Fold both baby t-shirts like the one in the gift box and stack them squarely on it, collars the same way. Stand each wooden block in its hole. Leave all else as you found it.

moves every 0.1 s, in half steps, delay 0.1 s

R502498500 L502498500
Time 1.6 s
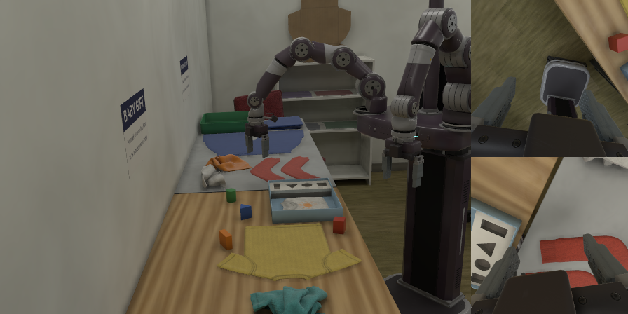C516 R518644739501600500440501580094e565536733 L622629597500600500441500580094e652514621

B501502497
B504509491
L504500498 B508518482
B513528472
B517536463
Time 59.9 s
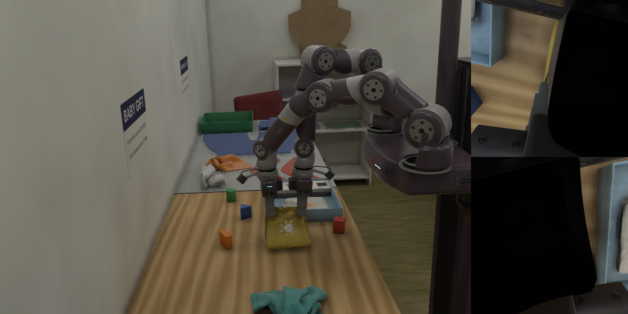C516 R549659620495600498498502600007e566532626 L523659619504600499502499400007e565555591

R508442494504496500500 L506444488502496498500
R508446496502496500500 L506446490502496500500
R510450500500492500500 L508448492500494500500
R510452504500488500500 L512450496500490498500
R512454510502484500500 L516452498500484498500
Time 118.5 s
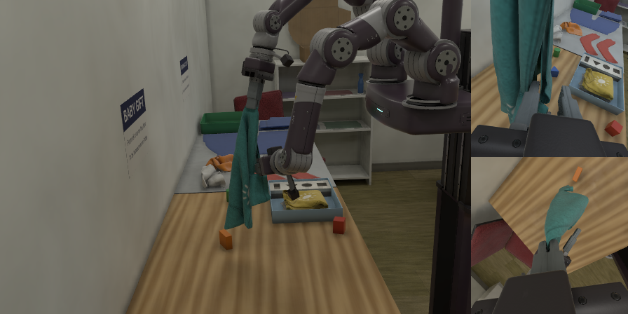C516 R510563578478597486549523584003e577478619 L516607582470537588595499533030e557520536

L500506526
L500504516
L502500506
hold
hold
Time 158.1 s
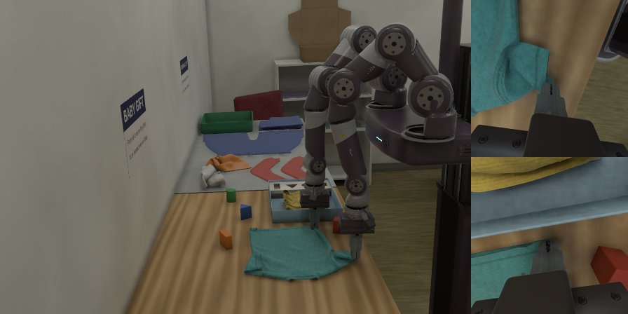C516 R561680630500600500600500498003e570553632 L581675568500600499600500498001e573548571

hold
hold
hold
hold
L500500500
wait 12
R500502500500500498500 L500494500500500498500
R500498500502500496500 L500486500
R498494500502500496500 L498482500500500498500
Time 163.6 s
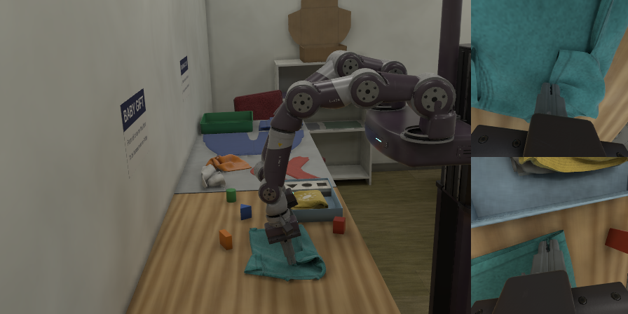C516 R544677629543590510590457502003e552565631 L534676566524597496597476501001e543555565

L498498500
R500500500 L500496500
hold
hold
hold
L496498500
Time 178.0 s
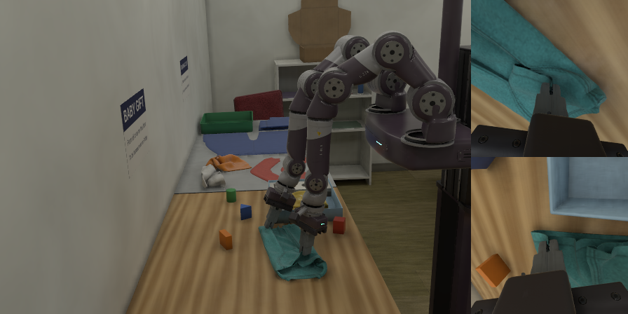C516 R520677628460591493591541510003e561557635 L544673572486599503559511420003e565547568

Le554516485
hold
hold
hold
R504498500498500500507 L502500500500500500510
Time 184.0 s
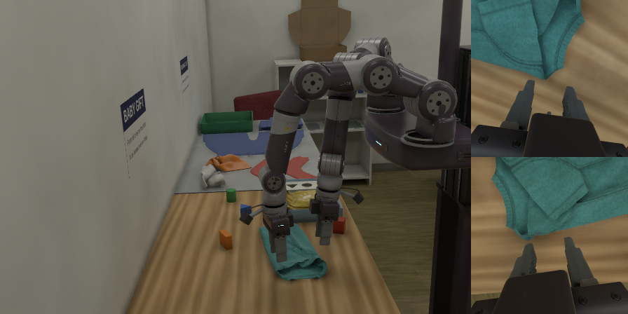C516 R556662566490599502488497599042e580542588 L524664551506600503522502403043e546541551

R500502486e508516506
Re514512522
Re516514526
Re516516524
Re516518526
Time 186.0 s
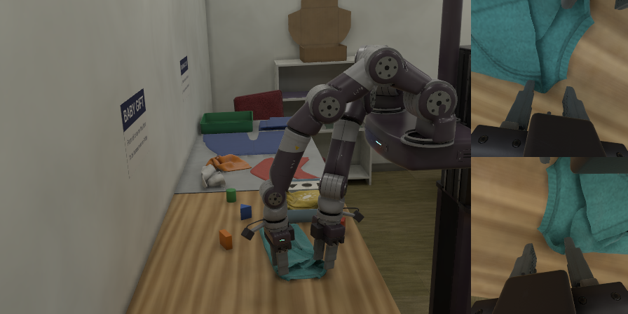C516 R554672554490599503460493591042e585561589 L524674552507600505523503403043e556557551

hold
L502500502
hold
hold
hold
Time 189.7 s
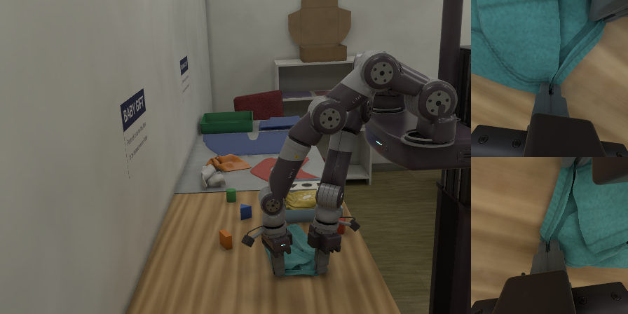C516 R553679557489599503460493592004e584567591 L523679556507600505533502406004e557563553

R504494496498504498500 L502488492498500500500
R504486492498506500500 L500482488
R504480486498506500500 L502480486496500502500
R504478486498506500500 L502478486
R504480486496506500500 L502478486
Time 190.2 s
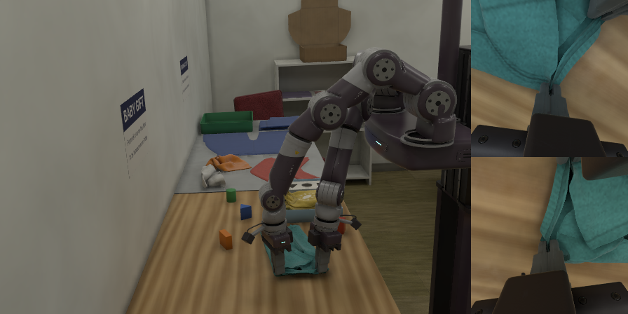C516 R553676554490599502465495593003e584565590 L523675553506600503533501405004e557559552

R504482490496506500500 L502482488498500498500
R502484492498504500500 L502486492496500498500
R502492496500502500500 L500490496
hold
hold
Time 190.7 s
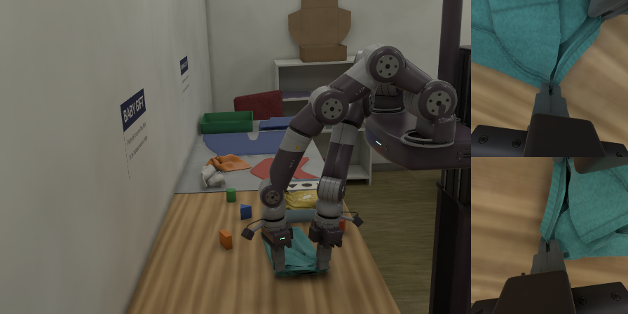C516 R553673552490599501468496595003e584563589 L523673550507600501533499406004e557557551

hold
R502498502
hold
L504498502
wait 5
R502492502498502500500 L502494502500502502500
R502486504 L502488502
R502482504498502500500 L500482504500504502500
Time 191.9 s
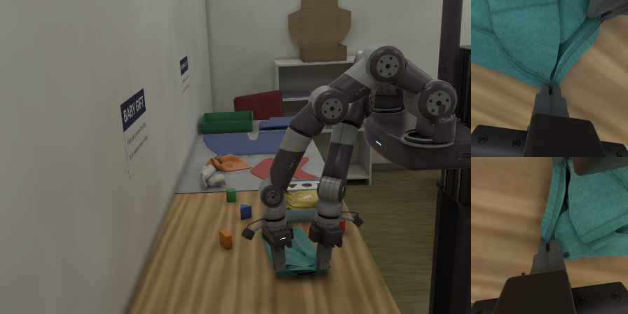C516 R553672552490599500468497595003e584561590 L524672550507600501532499405004e558555551

R502482506498504500500 L502480508
R500480508 L500480510498502500500
R500480514498504500500 L500480512498502500500
R500478516498504500500 L500478514498504500500
R500478520498504500500 L500478518500504500500
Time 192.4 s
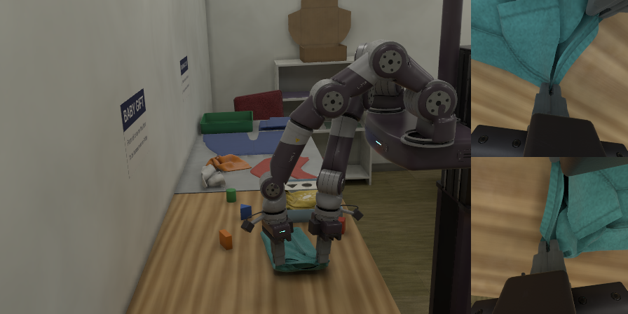C516 R553668554490599498471499596003e584555591 L523667552506600500530498404004e558551553

R498478522498504500500 L498478524500504500500
R498478528498504500500 L500478528498504500500
R499478532498504500500 L499476532498504500500
R499478538498504498500 L499478536498504500500
R499480542498506498500 L497480542498504500500
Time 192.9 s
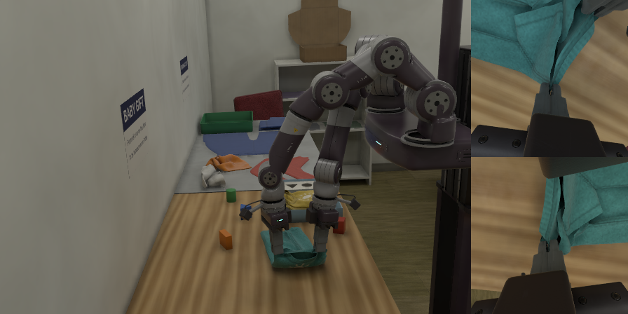C516 R552662561490599496475501597003e583548596 L523662559506600499526497403004e559547558

R497482546 L499482546500504500500
R497482550498504500500 L499484550500504500500
R497484554498506500500 L497484552498504500500
R497488556498506500500 L497486556498506500500
R495492560498504500500 L497490560
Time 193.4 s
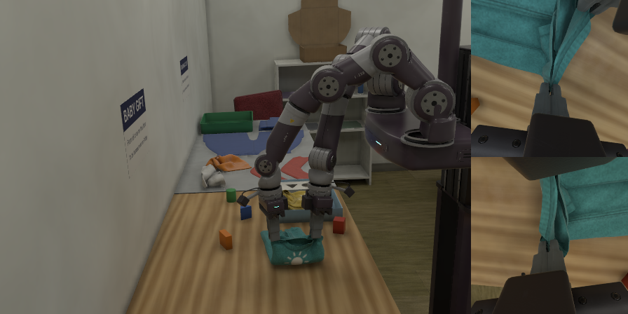C516 R551658574490599494479504598003e581540604 L521658572506600497522495403004e560545566

R495494562498504500500 L495494562500504502500
R495496562498506498500 L495496562500506502500
R495498562498506498500 L495498562498506500500
R495502564500506500500 L497502560498504500500
R495506562500506500500 L497504560500504500500
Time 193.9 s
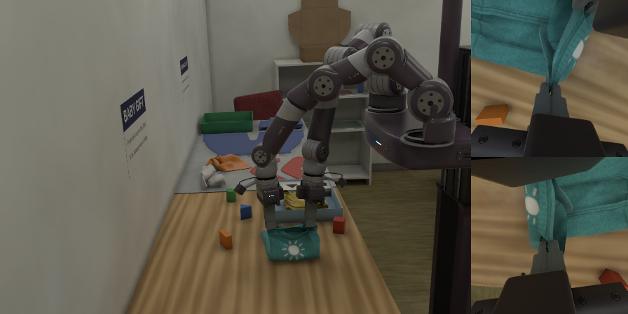C516 R549657590491599492484507598003e577536613 L520657588506600494518494402004e560548576

R495508560498506500500 L497506560500504500500
R497510558498504500500 L497510556500506500500
R497512556498504500500 L497514552500506502500
R497516552498506500500 L497516550500504502500
R497516548498506500500 L499516546498504500500
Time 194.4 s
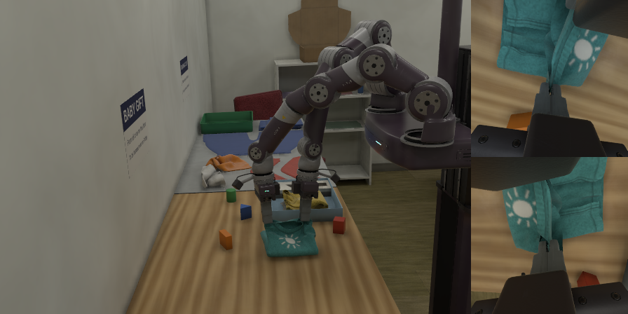C516 R548660605491599490488509599003e577539624 L518660603505600493513492401004e560555585

R499518542498504500500 L499518542500504500500
R499520538498504500500 L499518536500504500500
R499520534500504500500e492518520 L499520532500504502500e492524522
R498520528500504500500 L496520526500504502500
R500520524498504500500e494512508 L498520522500504500500e494524518
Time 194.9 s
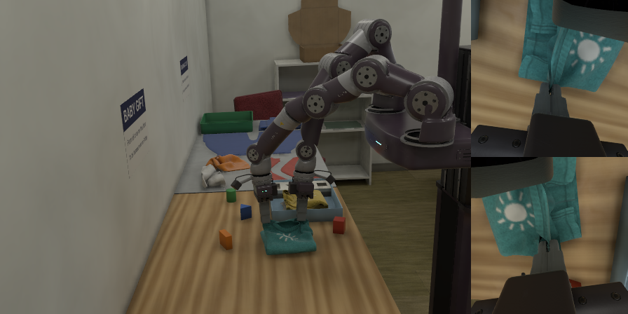C516 R547665616491599488492511599003e577545631 L517666613505600491510491401004e559563591

R502520520498504500500 L498520518500504500500
R502520516498504500500 L500520514500504502500
R500520510500504500500 L502518512500504502500
R500518508500504500500 L502518508
R500516506498504500500 L500518504498502500500
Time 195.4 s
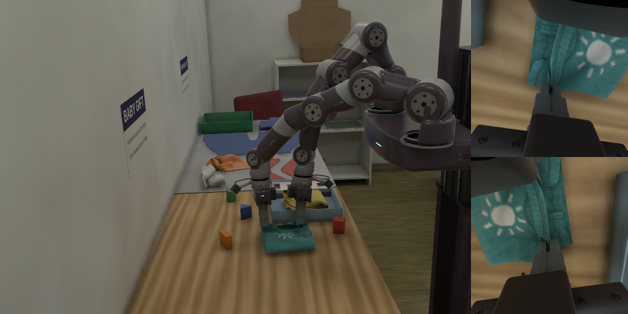C516 R547671620491599487496513599003e576550634 L517671617505599490506490401004e559570594

R502514504 L500516502
R502512500500502500500 L502512502500502500500
R502508500e488506498 L502506500
Re490502498 L502502498500502502500
hold
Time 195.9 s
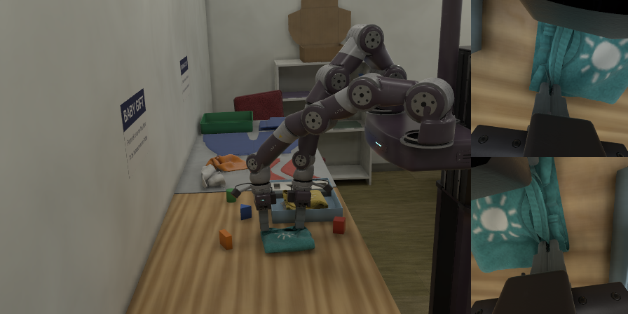C516 R546675621491599486498514599003e576553635 L517675618505599490505489401004e560574594

hold
hold
hold
R502498498 L500498498
R502498496 L500498496
hold
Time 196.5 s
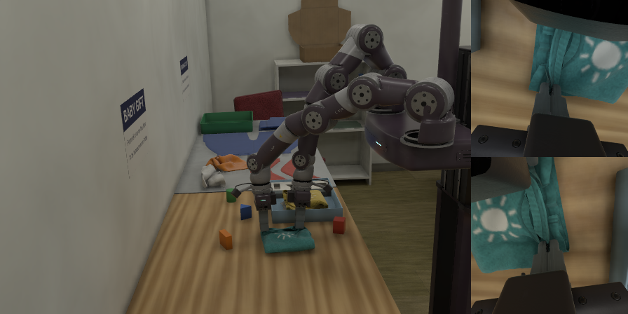C516 R546675621491599486498513599003e576553635 L517675618504599489505489401004e559574594

hold
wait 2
R498498500 L500498500
R494498500 L496498500
R490500500e484500498 L494498498
R488498498 L492500498
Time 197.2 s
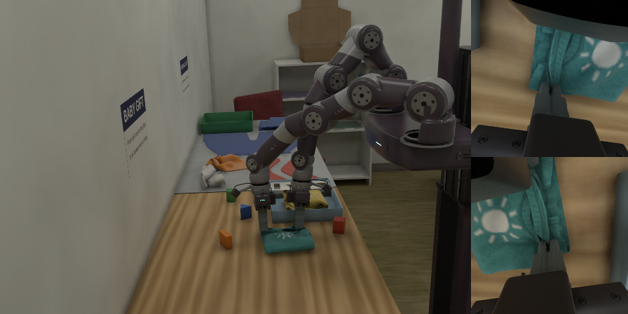C516 R545675621491599486498514599003e574553634 L516675618504599489505489401004e559575594

R490498498 L492498500
R490498500 L494498500
hold
hold
hold
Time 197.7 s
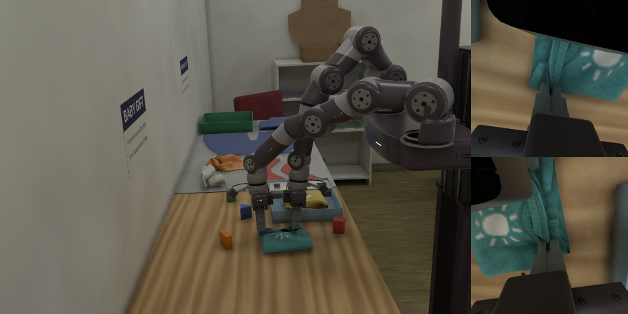C516 R543675621491599486498514599003e572553634 L514675618504599489505489401004e559576594

hold
R502484494 L502484496
R502470490 L502470492e492456500
R502460488 L502458490e482438504
R502456488 L502454488
R500462488 L502460488
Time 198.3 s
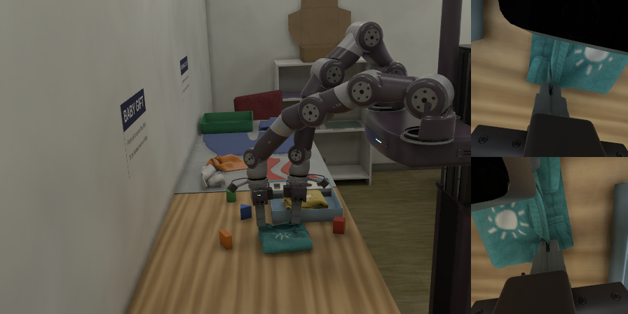C516 R543667619491599487498513599003e572545633 L514667616504599490505489401004e557565594

R500472492 L502470488
R496484496500498500500 L498482490500498498500
R492494500500494500500 L492492492500494498500
R488498502500492500500 L492500494500492500500
R488500504500494500500 L492500496500494500500
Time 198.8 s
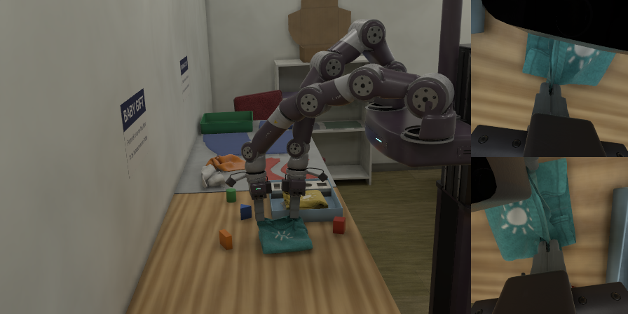C516 R541663618492599486495513599003e571542633 L512663614505599490508490401004e555561593

R494504504500496500500 L496504498500496500500
R500510506 L500510502
R500520506 L500520506
R500528508 L502528508
R500532508 L502532508
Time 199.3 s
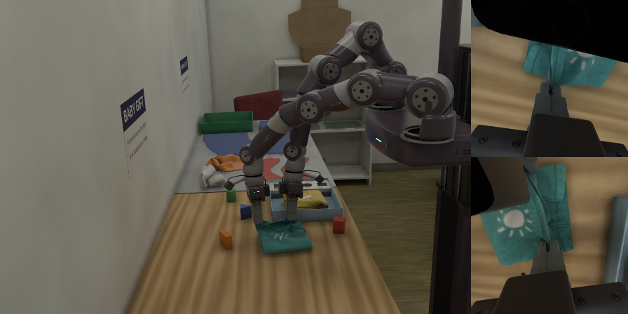C516 R540668620492599486493514599003e570546634 L512668615505599490510489401004e556568593

R502532508 L500532508
R502528506 L500528506
R502520504 L502522504e502530502
R502510502 L502512502
hold
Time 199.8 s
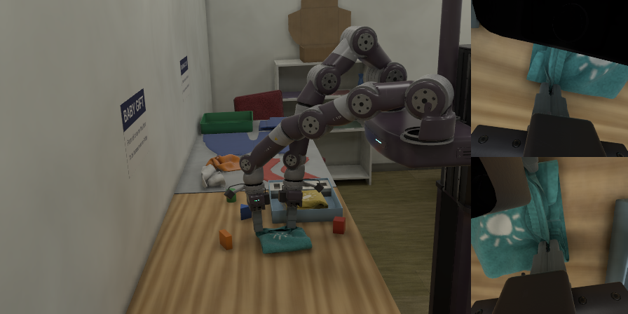C516 R540675621492599486493514599003e570553635 L512675617505599490510489401004e557577593

hold
hold
R502502502500500500506 L502500502502500506506
R502502504500500500517 L502502504506500510516
R502502508 L502500508508500512500
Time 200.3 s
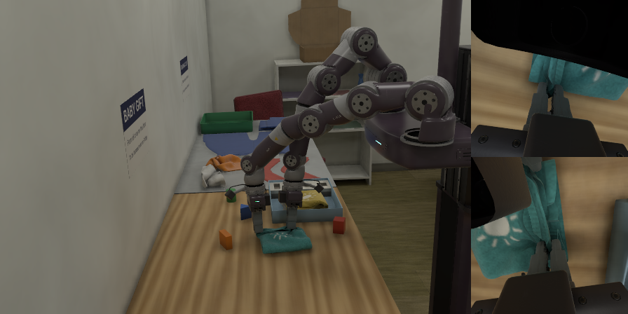C516 R540675622492599486493514599020e570553635 L511675617502600492510492401020e557574593

R502502510 L504500508506500510500
R502500512 L504500512504500506500
R500500512 L504500514
R500500516 L502498516
R502500518 L504498518
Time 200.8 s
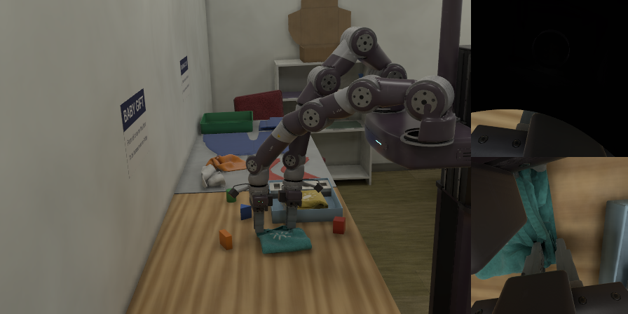C516 R540676625492599486493514599020e570554638 L512676621497600495510495401020e558573595

R502498516 L504500516
R502496512500500500510 L502496512500500502510
R502486508 L502484506
R502472504500500500510 L502470504500502500509
R502454502 L502452502
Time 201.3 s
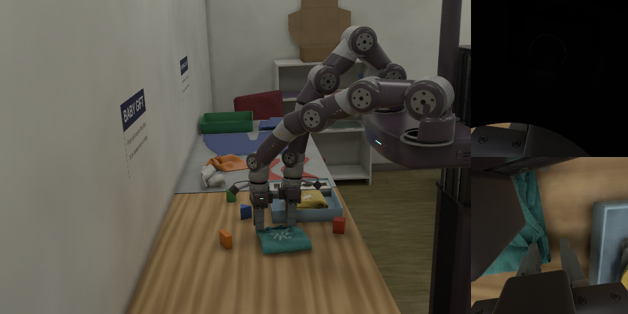C516 R540673628492599485493514599039e571552640 L512673624496600495510495401039e558571597

R502442500502500500509 L502442500500500500508
R502442500 L502442500
R502454500 L504452500
R502472500 L502472500
L502490498
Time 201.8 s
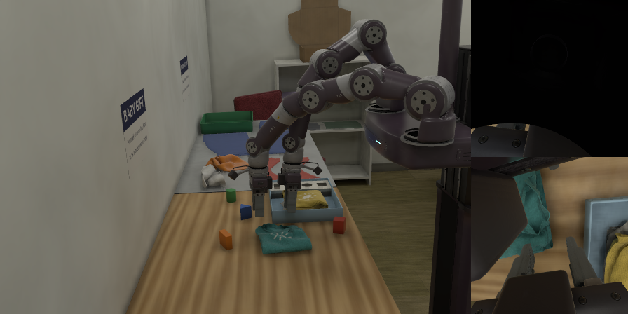C516 R540661629492599486493513599048e572540640 L512661625496600495510495401047e558558597

hold
R502500498
L502498498
R502498494 L502498494 B500498500
R502498488 L502498488 B500496500
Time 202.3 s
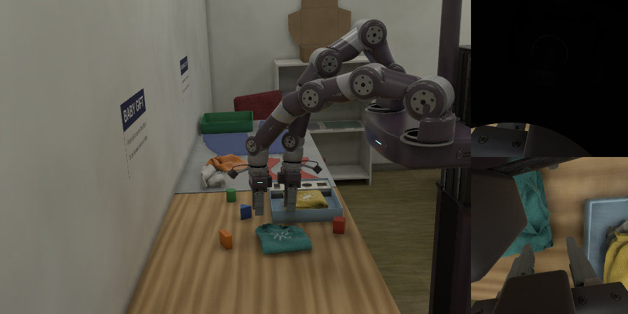C516 R540661629492599486493513599048e572540640 L512661624497600495510495401047e558558597

R502498484 L502498484 B500493500
R502498480 L502498480 B500490499
R500498476 L500498476 B500487499
R502498472498500500500 L502498472 B500486499
R500498470 L502498470e488482488 B500486499
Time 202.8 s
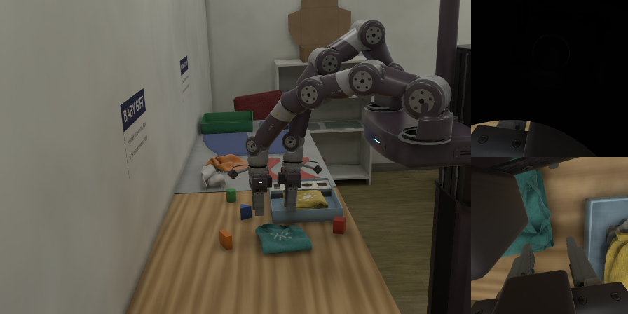C516 R540661629492599486493513599048e571540642 L512661624497600495510495401047e557555600

R502498470 L502498470 B500486499
R500498470 L500498470 B500486500
R502500474 L502498474 B500487500
R502498480 L502496480 B500490499
R502498484 L502498484 B500493499
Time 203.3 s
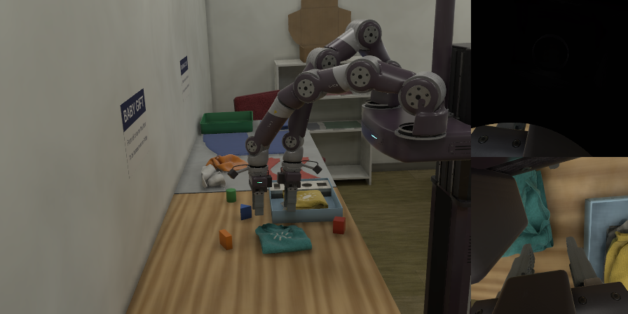C516 R540661629492599486493514599048e571540645 L512661625496600495509495401047e555552604

L502498488 B500496500
hold
R502498496
hold
hold
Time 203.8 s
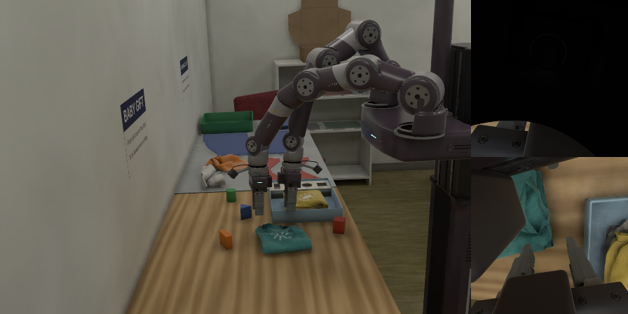C516 R540661629492599486493514599048e571540645 L512661625497600495510495401047e555551605

hold
R506510494500500498500 L506508496496500498500
R510522486500500496500 L510520492494502494500
R512530480500498496500 L514532488494502492500
R514534478500498496497 L516536486494502492500
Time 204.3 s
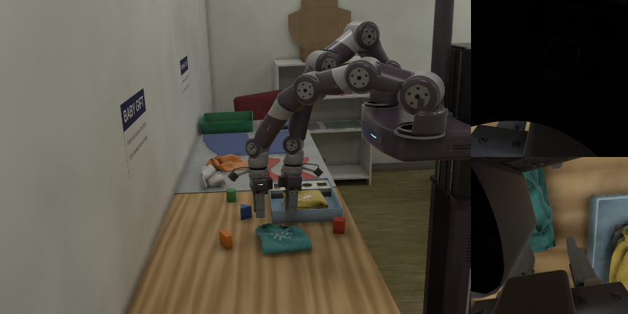C516 R541665626495599486493514599048e570544643 L514665623500600491508491401047e554556605

R512536480 L514536488492502492500
R510534486500500496500 L512534492492502494500
R506528492 L508530496
R502524496 L504526498
R504524500 L500524500500500500500
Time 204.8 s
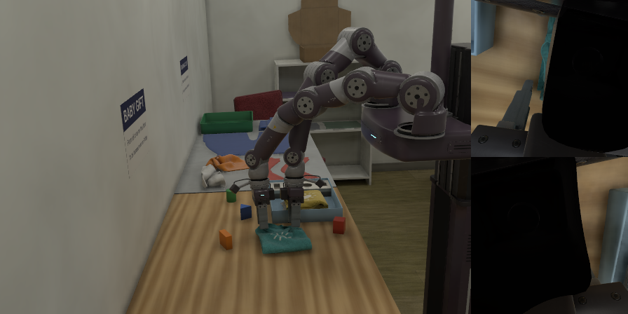C516 R543674623498599486493514599045e568552640 L516674621505599486507486401047e555566605

R502524500 L502524500
R500522500 L502522498
R502518500 L500518500
R502512500 L502514498
R502508500 L502508500
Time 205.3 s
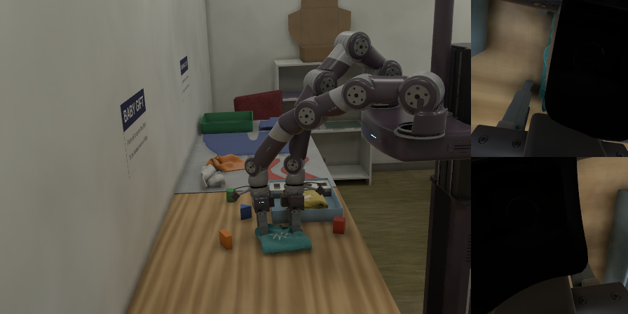C516 R543679623497599486493514599045e568557640 L516679621505599486507486401047e556573605

R502506500
hold
hold
R502506500500500500496 L500502500500500500493
hold
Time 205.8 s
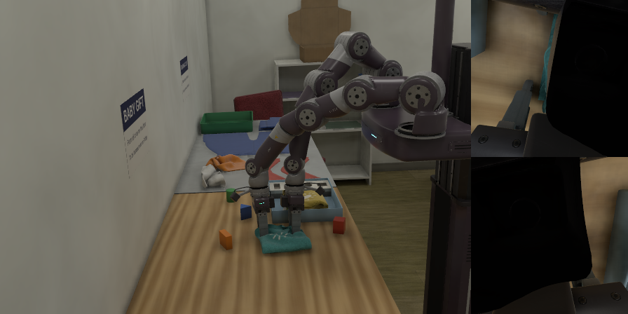C516 R543679623497599486493514599041e568557640 L516680622505599486507486401046e556574605

R502506498 L500502498
R502506498
R502506498500500500494 L502502498502500500495
R502506496 L502502496
R502506496500500500495 L502502496500500500494
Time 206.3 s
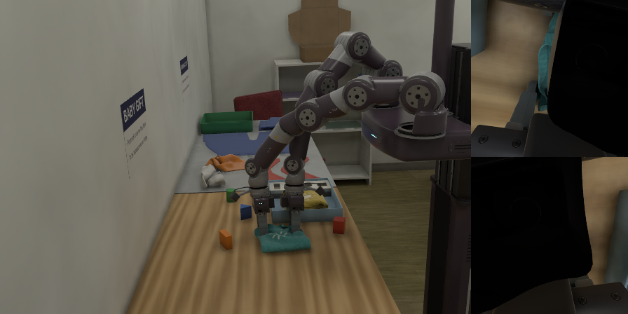C516 R543679623497599485493515599035e568558640 L516680621505599486507486401035e556574605

R504506494 L502502494
R504506494502500500494 L502502494502500500495
R504506494 L502502492
R504506494502500500495 L504504492500500500494
R504508492 L504504490
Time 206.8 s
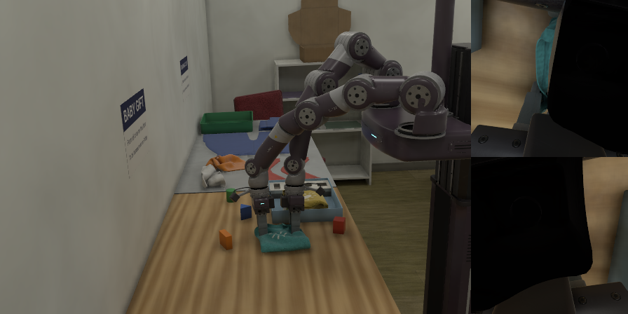C516 R543679621497599485492515599020e568557639 L515679620505599486507486401020e555573604

R504508492502500500494 L504504490500500500494
R506508492 L504504490
R506508494500500500492 L504504490500500500493
R506508492500500500492 L504504490500500500493
R506510492 L504506490
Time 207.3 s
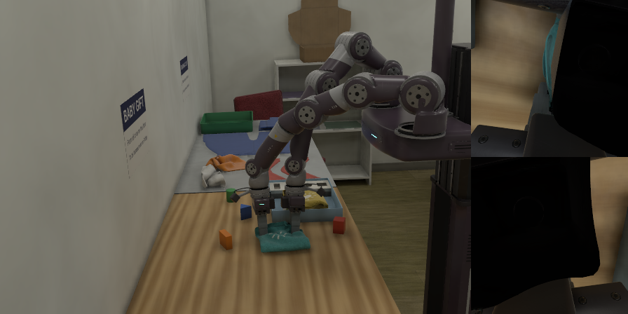C516 R543679620496599485492515599007e568557638 L516679618504599486507486401008e555572603

hold
L504504492
hold
hold
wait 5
R506502498502502498500 L504498494502500500500
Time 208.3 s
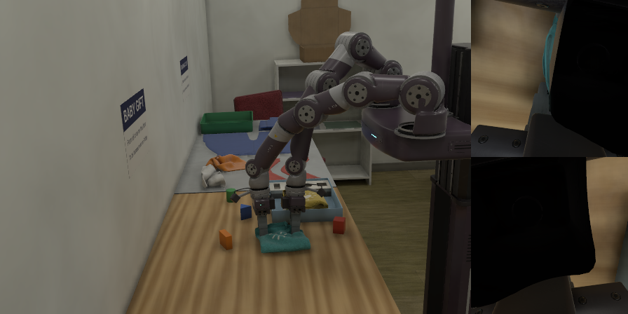C516 R543679619496599485492515599007e568557637 L516679618504599486507486401008e554571603

R506494496504502498500 L504490494504500500500
R504486494506500500500 L502482494504500500500
R504476494508500500500 L502474494506500500500
R504470494508500500500 L504468494506500500500
R504468494506500500500 L504466494508500500500
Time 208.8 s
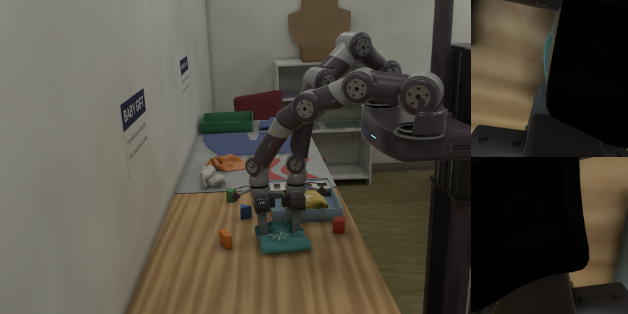C516 R543675618496599490493510599006e565551633 L516675616504599490507490401007e553563602

R504470496506500500500 L504468494508500500500
R502472496506500500500e490482488 L502472496506500500500e534506473
R502476496506500500500e502488494 L502476498504500500500e534510475
R504480496 L506478496504500500500
R504488498504500500500
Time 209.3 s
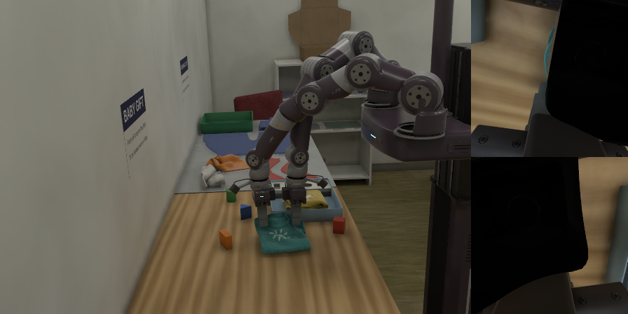C516 R543668617496600495493505600006e565544630 L516668615504600496506496400007e557559597

R502496500502500500500 L502498498
hold
hold
hold
R502498500
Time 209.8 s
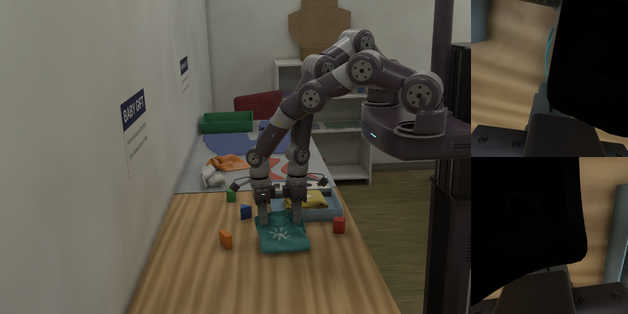C516 R543667617496600496493504600006e565544629 L516667615504600497506496400007e557558597

L504498502
hold
hold
hold
R502486498 L502486496
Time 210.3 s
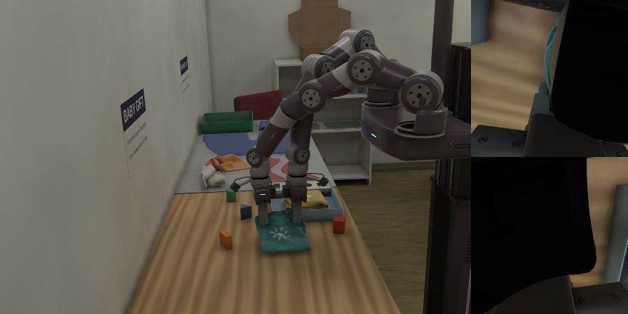C516 R543667617496600496493504600006e565543629 L516667615504600497506496400007e557558597

R502472494 L504472492502498500500
R504458490502498500500 L506458490
R506452490 L506450488500498500500
R506444490502498500500 L506444486500496500500
R506442490502496500500 L506442486502496500500
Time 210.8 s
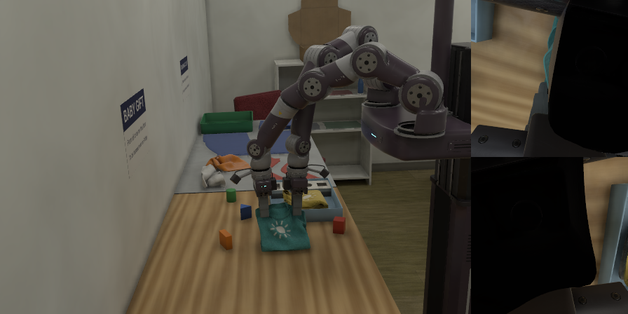C516 R544656615496600497492503600006e568534629 L517656613504600498509497400007e558547595

R506444494502496500500 L506442490502496500500
R506446498502496500500 L508444492500496500500
R508446504502492500500 L510444496500494500500
R510446508502490500500 L512446500500490498500
R512444516502486500500 L514444504502486498500
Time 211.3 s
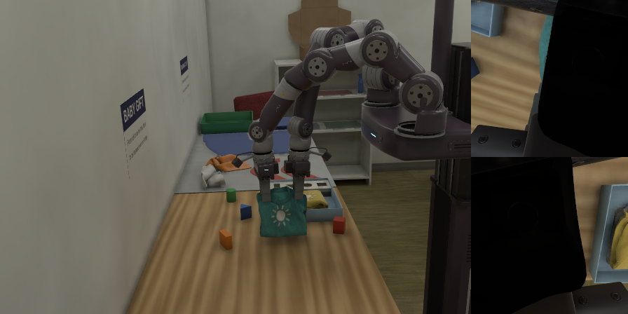C516 R545642615496600498485501599006e573521630 L519642611503600499514499401007e561534593

R514444524502482500500 L518444508502482500500
R516448528502480500500 L522446510502480500500
R519452532502478500500 L524450512500478498500
R519462534502478498500 L524460514500476498500
R519472536502478498500 L524472516500476500500
